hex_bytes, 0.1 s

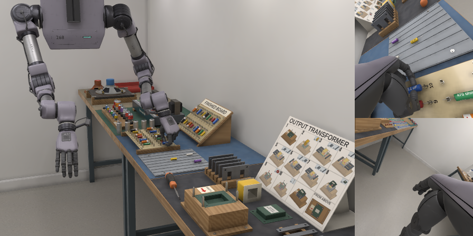R -386 615 1507, -1 100 0, 24 0 -97, 96, tips 15 -12 123, 26 105 124, 5 106 125, -16 106 122, -40 102 103. L -48 686 1995, -11 97 22, -61 -24 75, 2, tips 15 -34 108, 22 -56 109, 5 -44 63, -12 -42 56, -28 -40 52. Base. Camera 1516, 0 27 96, 100 -1 0

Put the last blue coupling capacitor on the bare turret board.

800800800800800800000800800800800800800800800800800800800800800800800800800800800800FFF800800800800800800800800800800800800800800800800800800
